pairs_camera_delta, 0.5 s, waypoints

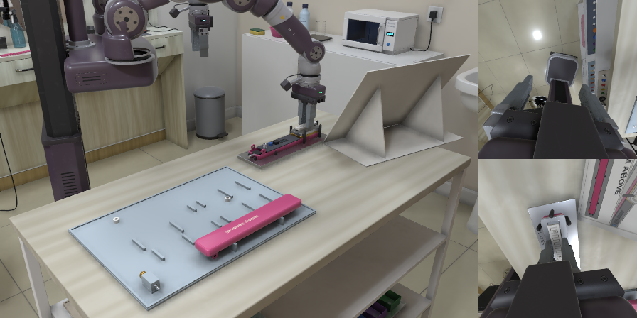R 210 -116 1409, -1 90 43, 67 33 -67, 19. L -135 -377 1560, 0 90 43, 34 41 -85, 94. Base. Camera 572, 0 -90 -43

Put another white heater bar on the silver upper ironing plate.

R: position x=+0 y=+11 z=+5 rotation rx=+0.0 ry=+0.1 rz=-0.1 grip=-18 | L: position x=+0 y=+0 z=+0 rotation rx=+0.1 ry=+0.0 rz=+0.0 | base forward=+0 left=+0 turn_left=+0.0
